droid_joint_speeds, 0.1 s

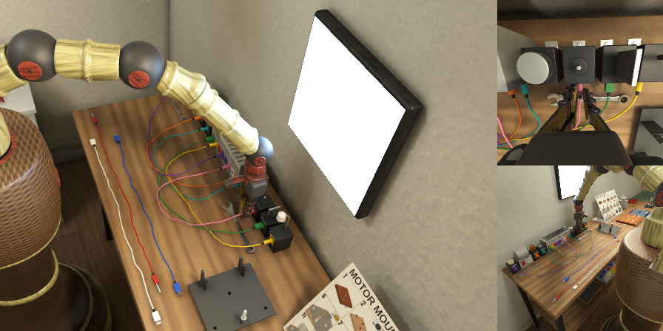R joints 21 61 20 55 0 44 -22, 726 -260 53, -1 0 -100, 2 -100 0, 10. Torso joints 397. Base. Camera 200 -1050 1290, 37 57 -73, 90 -42 12

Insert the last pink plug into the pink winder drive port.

[-0.02, 0.10, -0.07, -0.12, 0.00, 0.09, 0.02, 1.00, 0.000, 0.000, 0.000, 0.00]
